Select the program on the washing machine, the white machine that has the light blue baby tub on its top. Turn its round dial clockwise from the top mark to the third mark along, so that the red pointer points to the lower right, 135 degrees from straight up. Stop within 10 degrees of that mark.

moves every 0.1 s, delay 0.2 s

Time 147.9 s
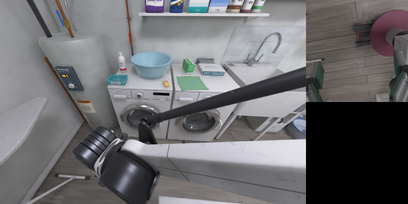C541 R468626283500600500600500493126e558493238

hold
R505500505
R512499513
R523499527502499499500
R534498540504497497500
R542498550508495494500
R547498556511492491500
R548498558514491489500
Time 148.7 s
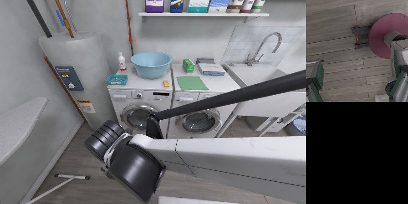C541 R474625289500600501600500494126e559493236

R548498560515490488500
R547498561516489487500
R546498562517489487500
R545498562517489487500
R544498563517489487500
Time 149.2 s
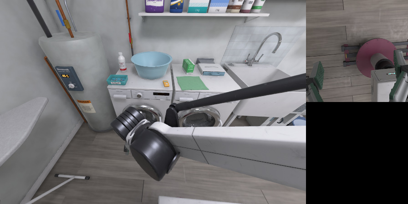C541 R491625312511598517599488505126e559493234

R542499565517489487500
R540500566517489487460
R536501568517489487460
R533502569517489487460
R528504571517489487462
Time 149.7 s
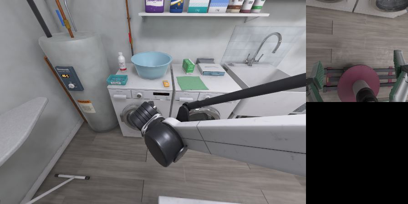C541 R508625336522589540594470515126e553493238

R523506572517489487500
R515509573517489487500
R506512574516489487500
R496515573516489487500
R487518571516489488500
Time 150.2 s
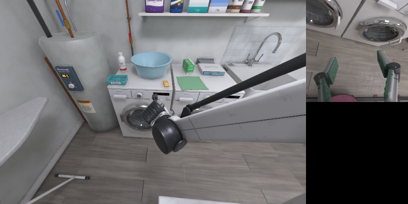C541 R518626363528574561586452519080e542494255

R478521567516489488500
R470524564516488488500
R462526560516488488500
R457527556516488488500
R454528552516489488500
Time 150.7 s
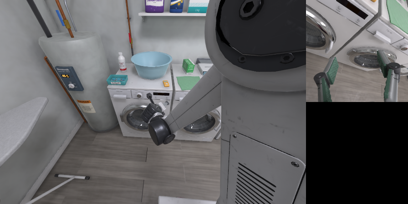C541 R514633390528555579574435519080e527504284

R451529549516489488500
R449529546516489488500
R449530545516489488500
R448530544515489488500
R448530543515489489500
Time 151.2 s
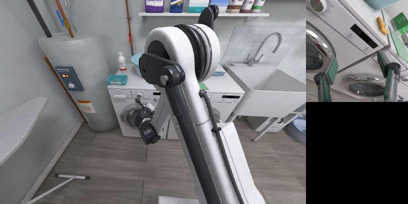C542 R497644406524532592559421513080e509525302

R449530542515489489500
R452528541514489489500
R458525536512490490500
R467520529510492492500
R479513519
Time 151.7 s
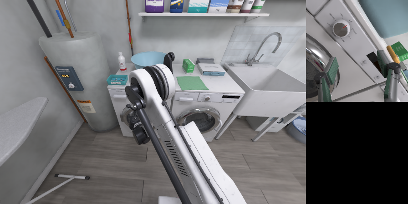C541 R476655428512510599545411504080e497549322

R489507511504497498500
hold
hold
hold
hold
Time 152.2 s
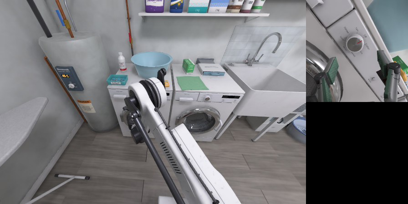C541 R468660435505500600538408498080e494561327

R498501513
R497501527
R496502540
R497501544
R498500541
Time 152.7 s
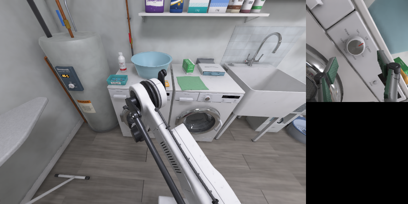C541 R467661440505500600538408498080e495563328

R499500534500499500480
R500500524
R501500515
hold
R500500503
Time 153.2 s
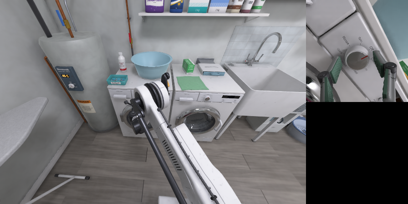C542 R468661449507500600538408498060e497568327

hold
R500500500500500500460
R500500500500500500460
R500500500500500500460
R500500500500500500460
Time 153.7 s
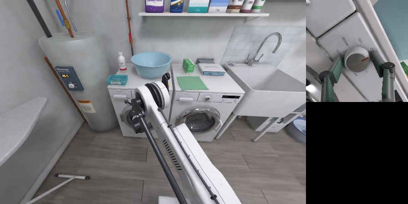C541 R466661455505500600538408498054e498568333

R500500500500500500490
R500500500500500500490
R500500500500500502490
R500500500501500513500
R500500500501500528500
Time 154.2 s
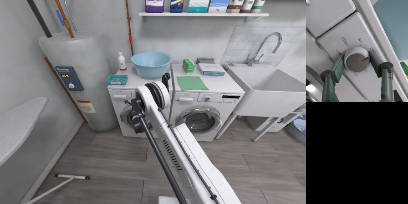C541 R466661455505500600538408498051e498568333

R500500500502500547500
R500501500503500561500
R500501500503500570500
R499501500503500574500
R499501500503499576500
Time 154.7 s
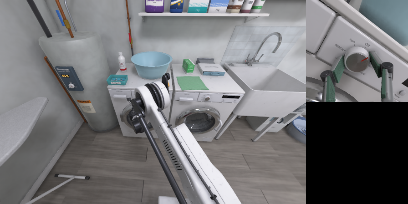C541 R466661455505500600577437496051e498568333

R499501500504499577500
R499501500504499577500
R499501500504499576500
R499501500503499572500
R499501500503499566500
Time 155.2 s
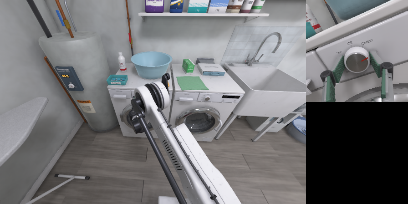C541 R466661455505499600594533495051e498568333

R499501500502499553500
R499501501502499539500
R499501501501499524500
R498500501500500513529
R498500501500500506500
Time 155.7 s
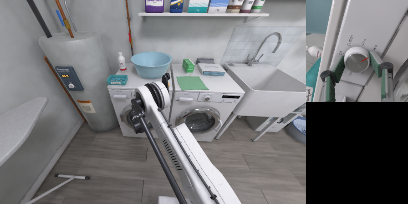C541 R467661455505500600546589498051e498568333

hold
hold
hold
hold
hold
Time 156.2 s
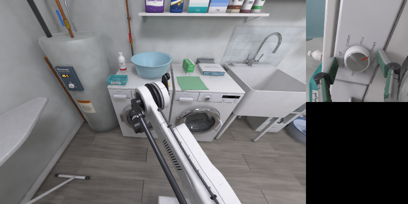C541 R466661455505500600539592498080e498568333

hold
R500500485
R499500470
R497500452
R497500443
R498500443
R498500449
R499500465
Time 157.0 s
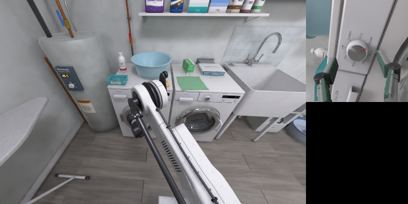C542 R467661441506500600539592498080e495565324

hold
hold
hold
hold
hold
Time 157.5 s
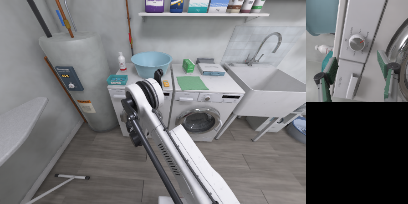C541 R465661430505500600539592498080e492561326

hold
hold
hold
hold
hold
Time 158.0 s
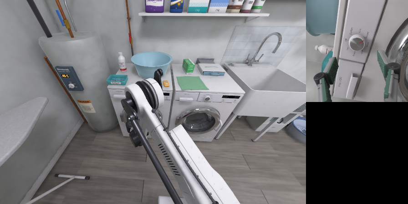C541 R465661430505500600539592498080e492561326

hold
hold
